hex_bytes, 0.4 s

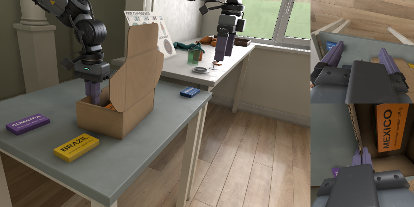R -176 294 678, 0 100 0, 93 0 -37, 7. L 238 135 765, 0 100 0, -50 0 -87, 94. Base. Camera 357, 3 39 92, 100 -8 0

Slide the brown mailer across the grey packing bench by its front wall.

8017FB8058047FB806AEC800800800800800800000800800800
